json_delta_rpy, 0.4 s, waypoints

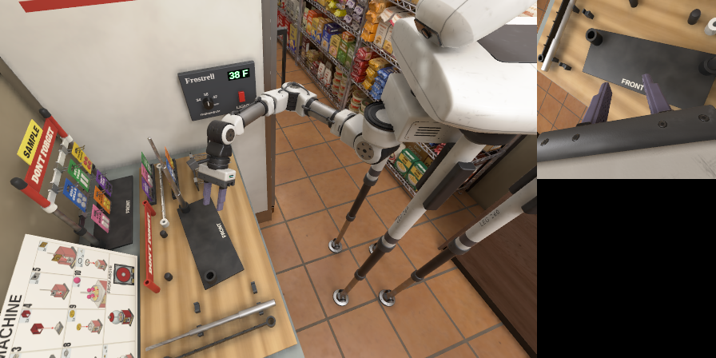R 738 172 1029, 14 58 -80, 88 -45 -18, 46. Base. Camera 528 587 1683, 5 -62 -78, -100 -7 -1

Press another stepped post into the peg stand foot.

{"arm": {"position": {"x": -90.9, "y": 84.9, "z": 12.6}, "rotation": {"roll": -19.8, "pitch": 14.2, "yaw": -13.2}}, "base": {"forward": -0.1, "left": -0.2, "turn_left": 0.0}}
